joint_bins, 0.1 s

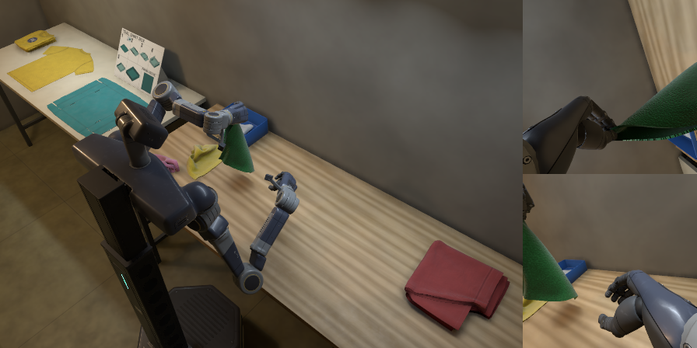R joints 75 35 -62 109 76 -70 17, 475 -177 1004, 6 75 -66, 98 6 16, 31, tips 15 23 124, 21 70 125, 4 70 125, -13 71 122, -27 73 109. L joints 10 111 -81 98 44 -109 13, 521 69 1207, 48 77 -42, -82 56 9, 0, tips 14 -41 125, 20 -52 126, 4 -52 125, -12 -47 122, -28 -49 109. Torso joints 573. Base. Camera -456 -1073 2305, 50 52 -69, 68 -73 -6

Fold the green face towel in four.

127 129 126 129 126 127 124 83 128 128 128 128 128 128 128 128 128 128 128 128 128 128 128 128 128 128 127 128 128 128 1 128 128 128 128 128 128 128 128 128 128 128 128 128 128 128 128 128 128 128
